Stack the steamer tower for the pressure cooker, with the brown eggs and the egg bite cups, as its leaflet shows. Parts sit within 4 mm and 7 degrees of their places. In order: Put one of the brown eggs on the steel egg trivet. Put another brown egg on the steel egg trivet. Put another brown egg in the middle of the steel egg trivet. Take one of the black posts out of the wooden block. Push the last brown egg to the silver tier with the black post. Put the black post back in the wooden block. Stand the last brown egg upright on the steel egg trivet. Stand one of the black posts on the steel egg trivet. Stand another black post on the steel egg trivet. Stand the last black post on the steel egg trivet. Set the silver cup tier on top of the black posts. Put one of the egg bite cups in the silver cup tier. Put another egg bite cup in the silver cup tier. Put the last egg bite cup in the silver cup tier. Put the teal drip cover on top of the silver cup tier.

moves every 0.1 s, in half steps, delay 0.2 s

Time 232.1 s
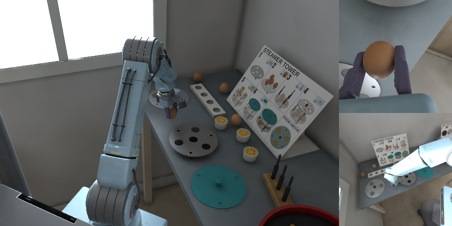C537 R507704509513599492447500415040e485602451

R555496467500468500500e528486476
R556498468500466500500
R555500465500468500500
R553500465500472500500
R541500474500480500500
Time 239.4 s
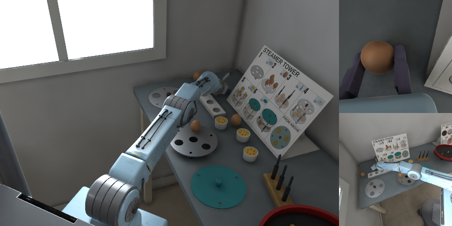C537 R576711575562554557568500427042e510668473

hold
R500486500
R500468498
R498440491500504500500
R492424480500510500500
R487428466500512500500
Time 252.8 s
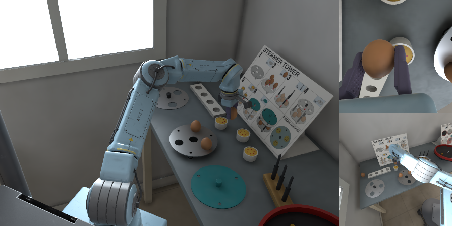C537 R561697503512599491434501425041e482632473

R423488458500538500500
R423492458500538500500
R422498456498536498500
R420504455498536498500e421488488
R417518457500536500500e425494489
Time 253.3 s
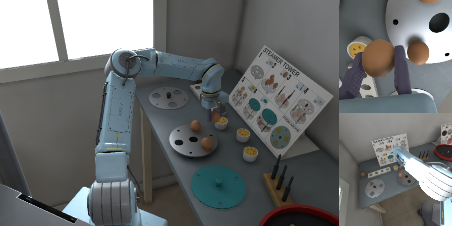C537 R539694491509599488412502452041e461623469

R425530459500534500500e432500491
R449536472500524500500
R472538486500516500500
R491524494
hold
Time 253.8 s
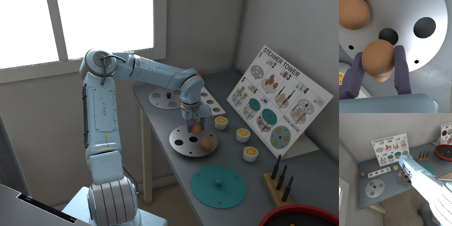C537 R523702483506599486403502477041e446624468

R500498500500500500500
hold
R500502502
R500510502
R498518502500500498500
R498522500
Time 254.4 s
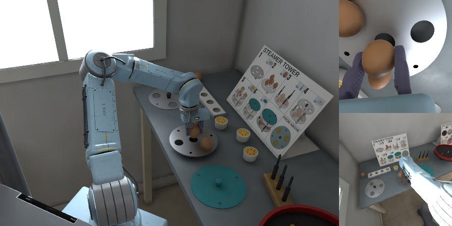C537 R523703482505599486403502478041e446624468

R498520500
R500516500
R500512500
hold
hold
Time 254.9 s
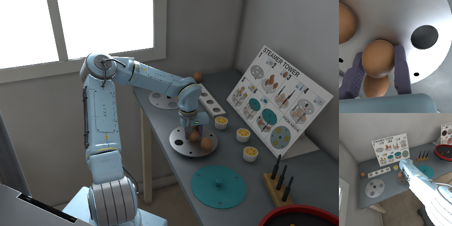C537 R523708483506599486403503478041e446628470

hold
R500500500500500500510
hold
hold
hold
hold
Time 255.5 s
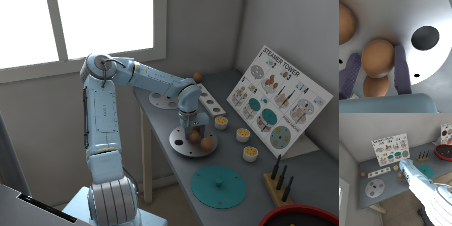C537 R523709483506599486403503478051e445628470

hold
R498500500
R494498499
R496484499
R500466500
R502440498502498500500
R510420492502496500500
R537422473502490500500
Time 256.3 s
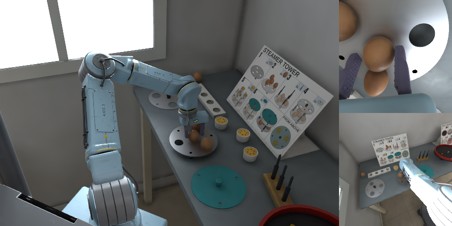C537 R522703482506599487403503478051e445623467

R565444455502484502500e544468487
R582462445503480503500
R587472440503478503480
R588478438503478503500
R587484440505476503500
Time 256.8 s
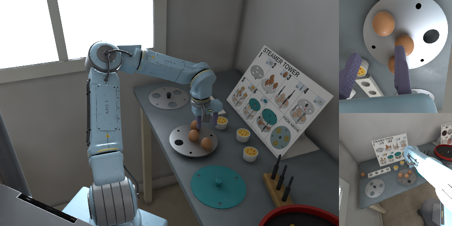C537 R537687472506599490406503465051e458613463

R588486438505476503500
R588486438503476503500
R588488438503476503500
R588490438503476505500e593500478
R590492436503476505500e596506474
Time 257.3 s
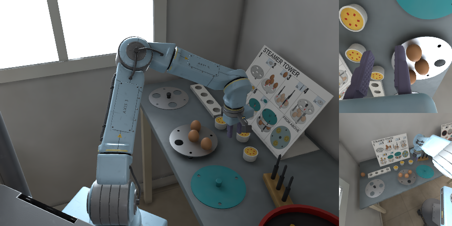C537 R561682455504600496417501444031e483609458

R590494438503478503500e595508470
R588492438503480503500
R581492442503482503500
R563496457502488502500
R539498472500492502500
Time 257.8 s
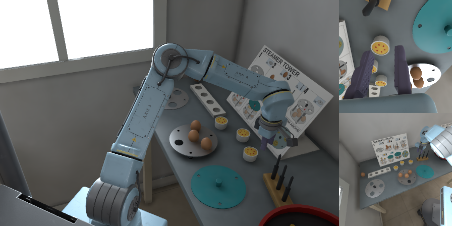C537 R583680439501600499429500429031e504610451

R517498487500496500500
hold
R500500500
hold
hold
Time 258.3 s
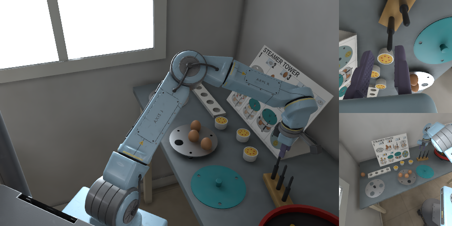C537 R593679432500600500434500424031e514612446

hold
R501516506
R500530510
R499536512
R498532508
R499526506
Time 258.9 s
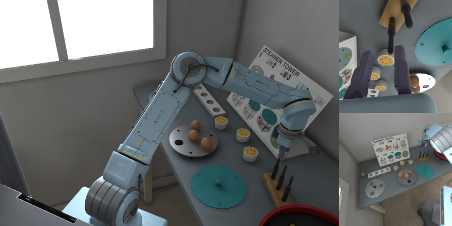C537 R593683433500600500434500425031e514613447

R501516506
R499508504
hold
R500500500
R502500500500500500468
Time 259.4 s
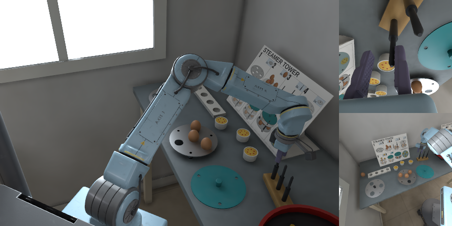C537 R593689435500600500434500425031e515616449

hold
hold
hold
hold
hold
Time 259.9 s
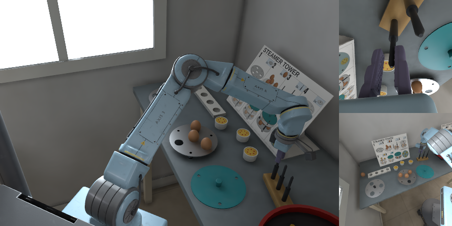C537 R593689435500600500434500425008e515616449

hold
hold
R498484500
R498468502
R493448515497496497500
R486438534494490492500
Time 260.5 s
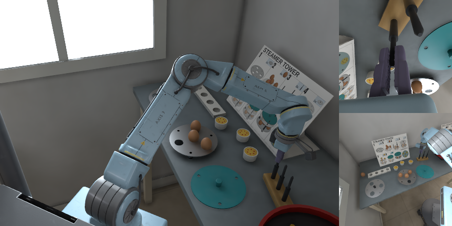C537 R593688435500600500434500425007e515616449

R472450561490484488500
R463474582489480485500
R460492596489478483500
R458502597489478483500e423522550
R458506595490476481500
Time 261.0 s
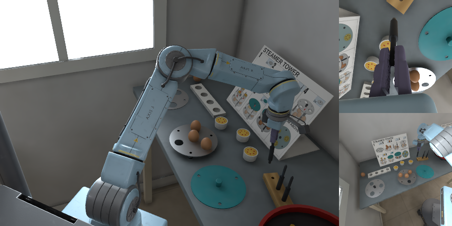C537 R586675450511599493445500416007e498612455

R457510599488474479500
R460512596491474477500
R460514598491474475500
R460514596491474475500
R460514598493474476500
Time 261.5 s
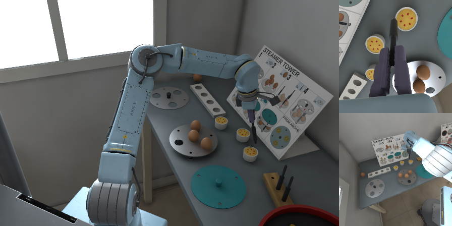C537 R576677474529595489464500407007e481618465

R460516596495472474500
R460516596498472473500
R463514592497474475500
R463516594497472475500
R461516594500472473500
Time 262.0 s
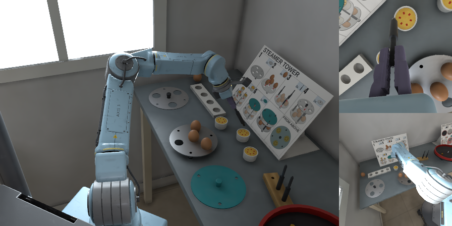C537 R564681503556583495491500400007e459633474

R461514594502472474500
R460514596504474474500
R460514596506474475500
R457516599506472475500
R457516599508472475500
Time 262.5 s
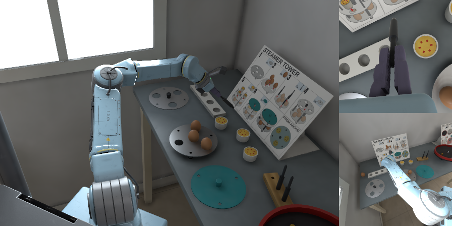C537 R554685529573567512517500401007e447647478

R457514601508472475500
R457512601509474477500
R457512601511474478500
R455512603511474478500
R455510601511476480500
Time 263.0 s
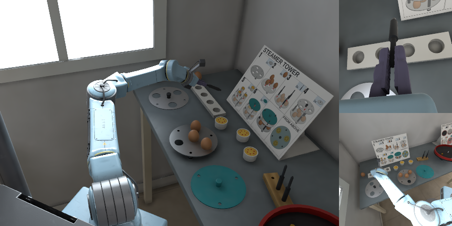C537 R542689557580547537541500409007e443665480

R457508601512476482500
R461506592512478484500
R463504584511482486500
R467504573508486490500
R478502552506490493500
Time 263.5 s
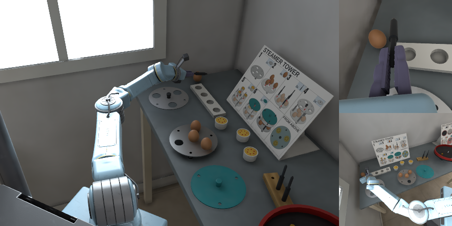C537 R530691582577530556559500419007e450678482

R485498540505492495500
R492498525505494497500
R500498510502498498500
R500498502
hold
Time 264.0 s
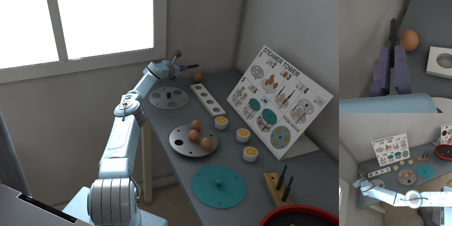C537 R524692596573521565566500425007e468681483

hold
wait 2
R502498498
hold
hold
R512504492500496498500
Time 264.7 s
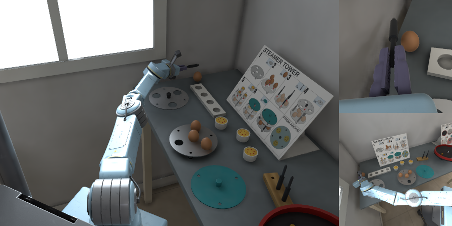C537 R524692596573521565566500425007e468681483

R524508485500494498500
R526512483500494498500
R526512483500494498500
R517514487
R505516495
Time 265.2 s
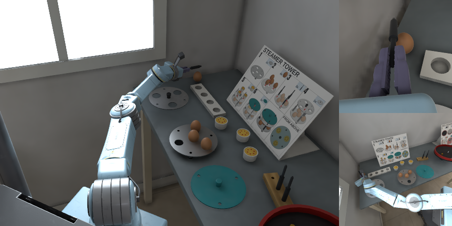C537 R528693593571520567569500427007e462684483

R501516496
R497512495
R487506493
R484506490
R482506490
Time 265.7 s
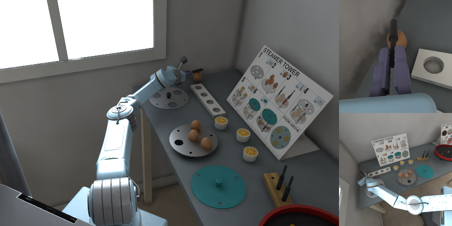C537 R530697591570519569570500428007e458687482

R484504488
R482504488
R480502487
R481498485500500502500
R478490487
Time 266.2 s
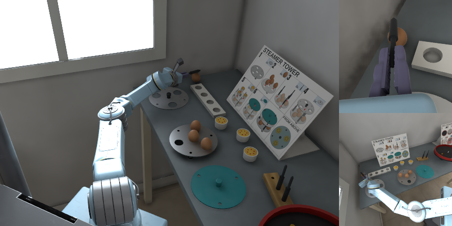C537 R525697588570519569570500429007e448686481

R473480492
R469474499
R468476507
R471482512
R484492509
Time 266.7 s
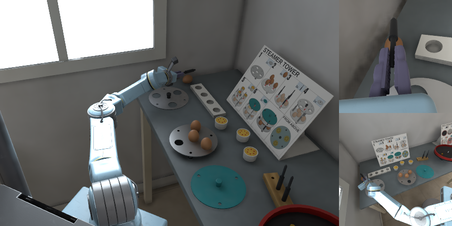C537 R519694586570520569570500429007e441682480

hold
R500500502
hold
hold
R508512502
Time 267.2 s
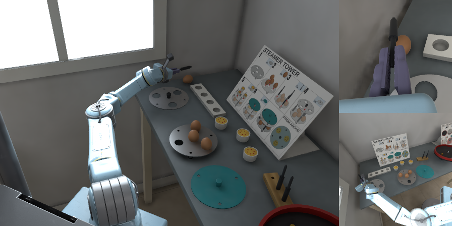C537 R515691588570520569570500429007e440683480

R514526503
R517532506500502500500
R511530505
R508526502
R502520500
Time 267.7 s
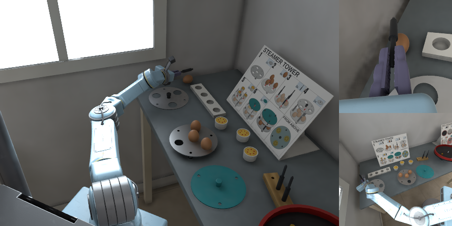C537 R517696588571520568569500428007e444686480

R497514497
R493510494
R488506489
R487502487498500502500
R485504486
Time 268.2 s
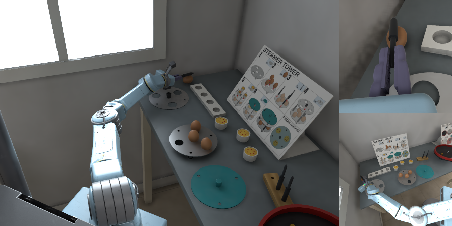C537 R517701588571519568569500428007e444690480

R485502486
R485502486
R485500486
R485500484
R483500484
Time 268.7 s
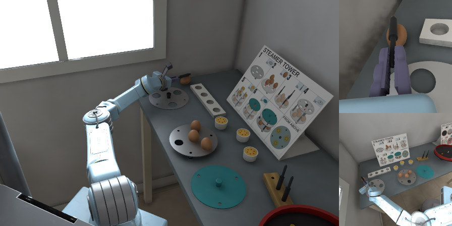C537 R513701584571520568569500428007e435688478

R485500484
R485500486e475488492
R483498484e473486492
R481494485e474490490
R483484494e483486494
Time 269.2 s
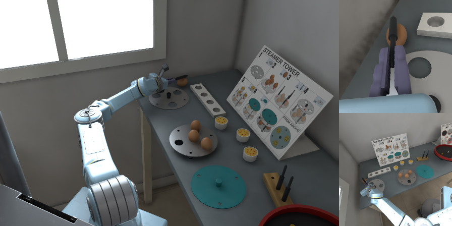C537 R509701580571520568569500428007e429686476

R482474506e494492499
R480474516e502500500
R479482520e507502504
R489490514e506502501
R497494505e504504501
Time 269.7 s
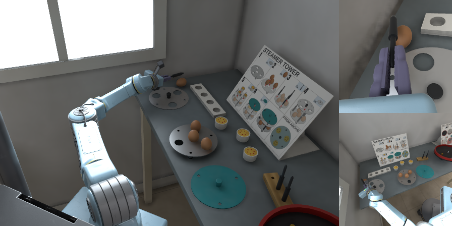C537 R503696580571521568569500428007e426684475

Re502504500
hold
hold
R500488500500502500500
R503472495500504502500
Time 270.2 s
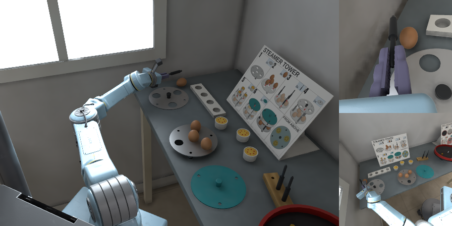C537 R502695582571521568569500428007e427685475

R518458473495508505500
R534452448492514510500
R547456427489518514500e483410494
R556468414488522516500e486410489
R559478409488524518500
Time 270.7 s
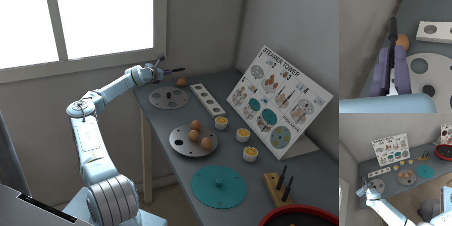C537 R507686574574527561563500423007e423670474

R562484407487526520500
R560486407487526520500
R560488405487528522500
R560490407489528522500
R560492407490528524500
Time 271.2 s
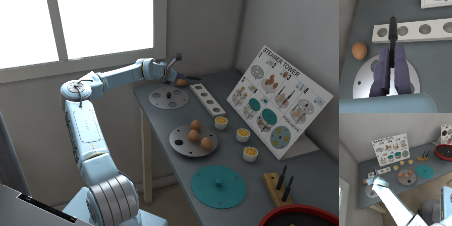C537 R523681549579547539544500410007e424651472

R557494410492528525500
R557494412493528523500
R555494412495528523500
R553494411496528526500
R552496415496528526500
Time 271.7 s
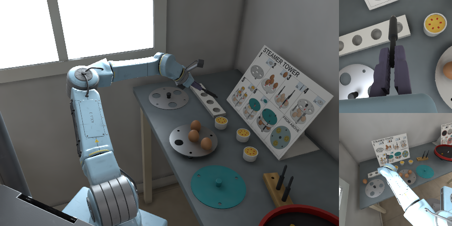C537 R539679523573567514519500402007e434637471

R552498413498528526500
R550498415501526525500
R550496415501526525500
R552498415503528525500
R552498415503528525500
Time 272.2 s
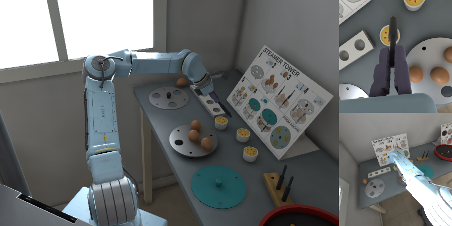C537 R552678502558581498496500400007e447628470

R552498413505528526500
R554498414507528524500
R552500413507526524500
R555500412509526525500
R557500412509526523500
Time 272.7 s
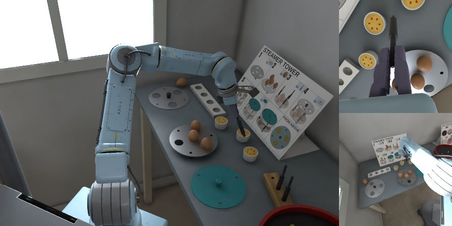C537 R567678476533594488467500405007e474616465

R555500412510526521500
R554502414512524519500
R557504412513524517500
R556508414511522515500
R550510421511520515500
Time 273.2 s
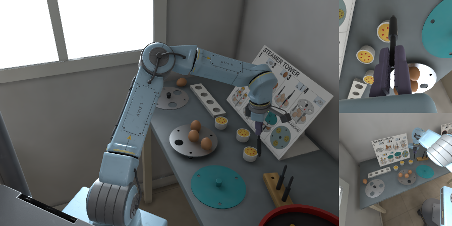C537 R583678451510599493446500416007e499612455

R538516441508514510500
R525518461505510507500
R510512484
R503502497
hold
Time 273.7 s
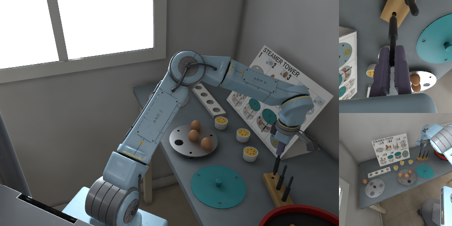C537 R593682435499600500434499425007e514613447

hold
R500504500502500500500
R500506500505500503500
R500508500
R500508500503500503500
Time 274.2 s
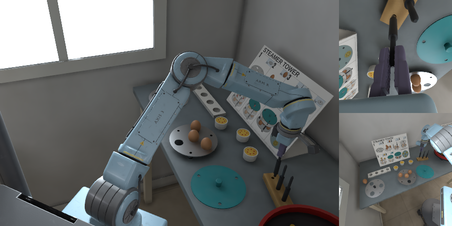C537 R593682435499600501434500425007e515613447

hold
R500502500
hold
hold
R500502500
R498504500
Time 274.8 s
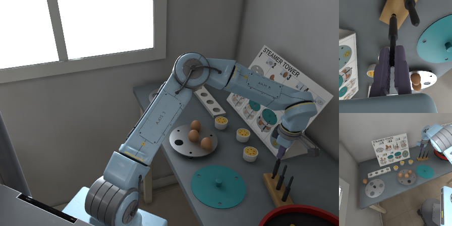C537 R593684435497600503434500425007e516613446

R498508500
R500512500
R500514500
R500516498
R500516500
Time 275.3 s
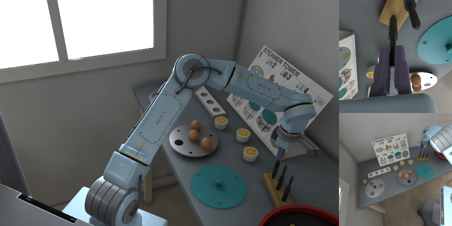C537 R593686435497600503434500425007e516614446

R500514500
hold
hold
hold
R500500500498500500512
hold
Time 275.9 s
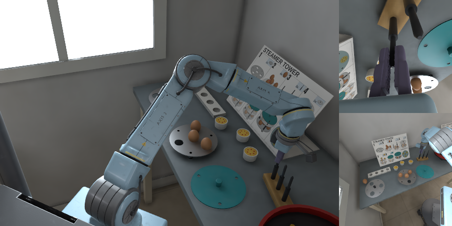C537 R593689435497600503434500425007e517615447

R502500500500500500500
hold
R500500500
hold
hold
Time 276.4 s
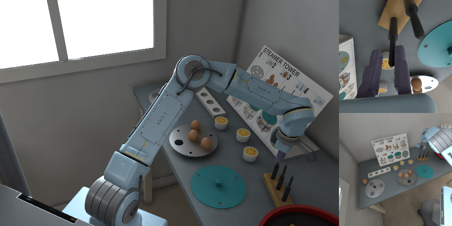C537 R593689435497600503434500425019e517616447

R498486498
R497470497500498500500
R493444505498496498500
R489430520497492495535
R474444554494486492500
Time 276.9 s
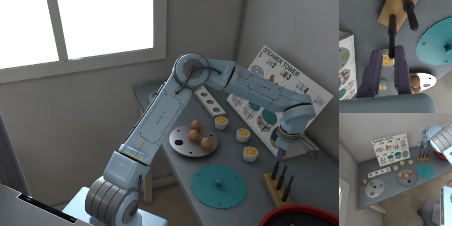C537 R592682435497600502435500424019e515612446

R461472583490480490500
R455496601490476488500
R456508597491476486500
R456514597491474484500
R455518601492472482500
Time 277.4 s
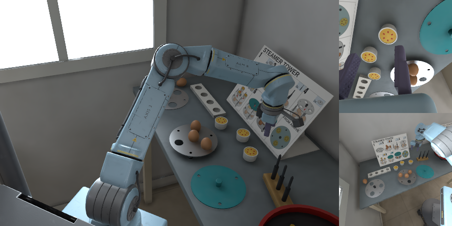C537 R583675456508600495450500413054e498610454

R458520597492472482500
R456522597492470480500
R455524599494468480500
R457524599497470479500
R460524598497470479500
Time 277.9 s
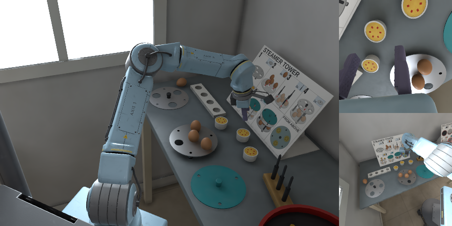C537 R571680481526596493474500403054e482616463

R458524597497470479500
R458526597499468477500
R457526599501468478500
R455524601503468478500
R457524599505468479500
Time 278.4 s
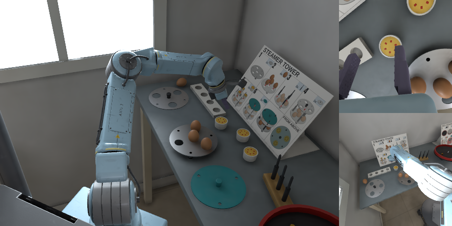C537 R559688511548588503506500400054e462628472

R455524603505468479500
R455524601505470479500
R455522601507470479500
R455522601508470481500
R455522603510470482500
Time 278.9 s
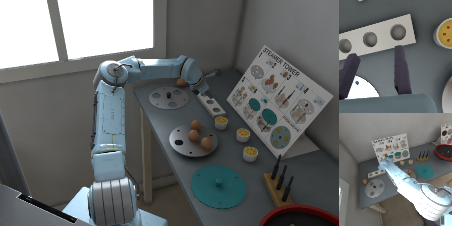C537 R546694539561576522535499406054e452641477

R454520604510472482500
R452518604510472484500
R453516602511474486500
R455512601511476486500
R455510601511478488500
